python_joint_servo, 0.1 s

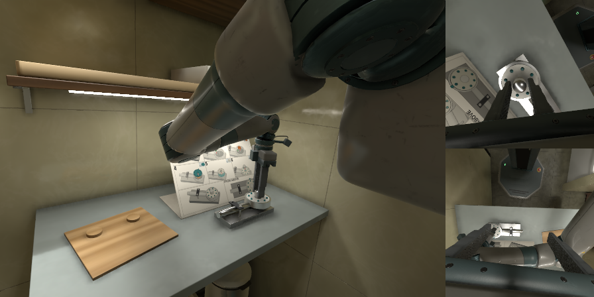R joints 136 10 -102 121 131 -68 98, 356 37 433, -1 -1 -100, 1 100 -1, 128. L joints 61 2 -80 93 61 -100 156, 503 -112 81, 0 0 -100, -94 35 0, 37. Torso joints 835. Base. Camera -45 429 406, 81 -54 -22, -54 -84 8
right.servo_j([2.373, 0.171, -1.778, 2.111, 2.284, -1.181, 1.709])
right.gripper.move(0.128)
left.servo_j([1.071, 0.032, -1.393, 1.631, 1.071, -1.738, 2.722])
left.gripper.move(0.037)
torso.move(0.835)
base.move(0.000, 0.000, 0.000)

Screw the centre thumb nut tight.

left.servo_j([1.072, 0.031, -1.394, 1.628, 1.073, -1.737, 2.714])
left.gripper.move(0.000)
